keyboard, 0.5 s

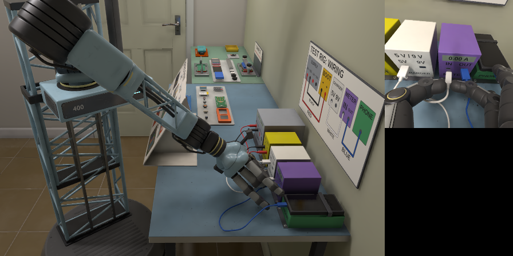R 229 627 804, 81 58 -3, -1 -4 -100, 5, tips 0 -16 158, 30 94 176, 0 13 160, -30 94 177. Base. Camera 683, 0 49 87, 100 -1 0

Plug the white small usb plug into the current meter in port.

> d2 w1 i1 q1 x5
